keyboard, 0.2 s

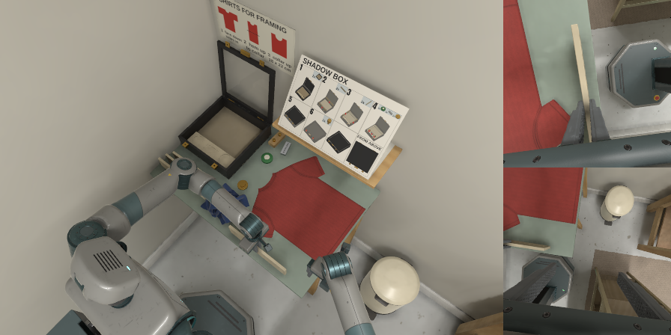R 145 1286 258, 0 100 0, 77 0 -64, 128. L -109 1495 463, 0 100 0, -64 0 -77, 11. Base. Camera 1565, -8 87 49, 100 9 0

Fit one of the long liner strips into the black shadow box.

L> r29 x11
